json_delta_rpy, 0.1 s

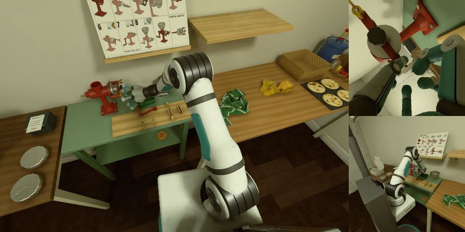R 663 377 144, 23 91 -35, -97 22 -7, 26, tips 0 -9 151, 26 -8 108, 16 22 108, -16 21 108, -25 -9 108. Base. Head -9 54. Camera 16 176 789, 58 -10 -81, -16 -99 0

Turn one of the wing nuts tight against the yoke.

{"arm": {"position": {"x": 1.0, "y": 0.0, "z": 5.5}, "grip": 0.14}}
